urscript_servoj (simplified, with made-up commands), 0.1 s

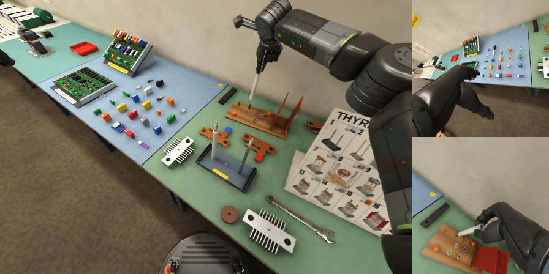R joints 103 19 -97 50 -113 74 -117, 713 -212 222, 0 0 -100, 88 -48 0, 7, tips 15 34 125, 24 56 125, 6 57 126, -9 41 57, -21 41 52. L joints 23 109 15 111 105 -80 26, 371 407 399, 0 0 -100, -100 0 0, 96, tips 15 12 123, 21 -106 124, 4 -106 125, -13 -107 122, -28 -104 102. Torso joints 258. Base. Head 0 48. Camera 105 2 560, 62 0 -79, 0 -100 0
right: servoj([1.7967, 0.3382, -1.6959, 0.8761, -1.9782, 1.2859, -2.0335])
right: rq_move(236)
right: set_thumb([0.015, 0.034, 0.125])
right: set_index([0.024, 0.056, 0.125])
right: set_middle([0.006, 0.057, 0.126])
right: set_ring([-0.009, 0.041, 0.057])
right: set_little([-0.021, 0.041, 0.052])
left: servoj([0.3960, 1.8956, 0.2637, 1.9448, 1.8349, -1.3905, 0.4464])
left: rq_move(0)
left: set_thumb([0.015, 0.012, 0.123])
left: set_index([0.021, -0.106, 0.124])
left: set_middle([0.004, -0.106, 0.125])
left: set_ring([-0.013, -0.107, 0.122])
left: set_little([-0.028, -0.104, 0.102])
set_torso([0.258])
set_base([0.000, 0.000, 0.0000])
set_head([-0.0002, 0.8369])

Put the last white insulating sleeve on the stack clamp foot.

right: servoj([1.7974, 0.3376, -1.6957, 0.8758, -1.9776, 1.2874, -2.0341])
right: rq_move(255)
right: set_thumb([0.016, 0.048, 0.120])
right: set_index([0.022, 0.050, 0.123])
right: set_middle([0.006, 0.050, 0.122])
right: set_ring([-0.010, 0.043, 0.055])
right: set_little([-0.021, 0.042, 0.051])
set_head([0.0018, 0.8369])
